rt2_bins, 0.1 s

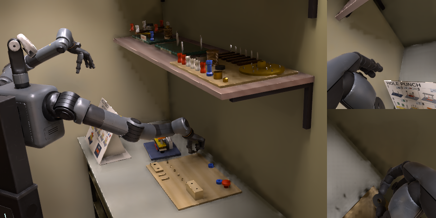R 675 -512 850, 0 0 -100, 90 -43 0, 9, tips 17 28 107, 25 62 109, 6 44 68, -13 40 60. L 556 87 1313, 0 0 -100, -100 0 0, 96, tips 17 13 122, 29 -106 123, 6 -107 125, -18 -107 121. Base. Camera -1045 -1360 1779, 81 49 -33, 49 -87 -7

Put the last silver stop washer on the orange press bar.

0 126 139 139 128 128 128 255 128 128 128 128 128 128 128 128 128 128 128 128 128 128 128 128 128 128 0 128 128 128 128 128 128 128 128 128 128 128 128 128 128 128
